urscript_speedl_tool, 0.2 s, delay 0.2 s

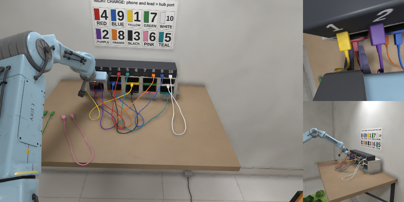R -256 505 875, 0 80 60, 100 0 1, 11. Camera 609, 3 56 83, 100 -5 0

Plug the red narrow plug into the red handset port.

speedl(in_tool([-0.011, -0.001, -0.009, 0.00, 0.00, 0.00]), a=5)
rq_move(161)
